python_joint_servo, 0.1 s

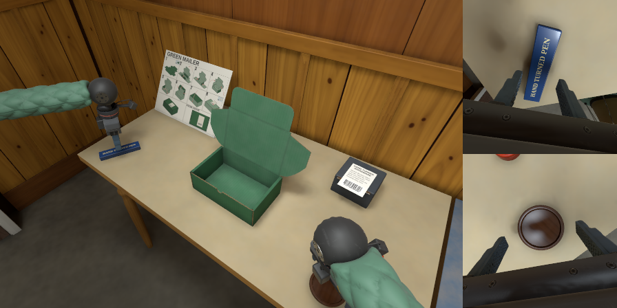R joints 114 65 -113 120 -94 83 -96, 690 -374 56, 18 -11 -98, -51 -86 0, 110. L joints 102 69 -100 107 96 -95 10, 702 460 55, -9 5 -100, -48 -88 0, 56. Torso joints 460. Base. Camera 361 -347 697, 57 45 -69, 60 -80 -2
right.servo_j([1.994, 1.142, -1.980, 2.090, -1.644, 1.441, -1.671])
right.gripper.move(0.110)
left.servo_j([1.789, 1.197, -1.745, 1.876, 1.668, -1.664, 0.174])
left.gripper.move(0.056)
torso.move(0.460)
base.move(0.000, 0.000, 0.000)

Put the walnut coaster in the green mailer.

right.servo_j([1.979, 1.144, -1.983, 2.091, -1.658, 1.430, -1.668])
left.servo_j([1.789, 1.196, -1.745, 1.876, 1.668, -1.665, 0.175])
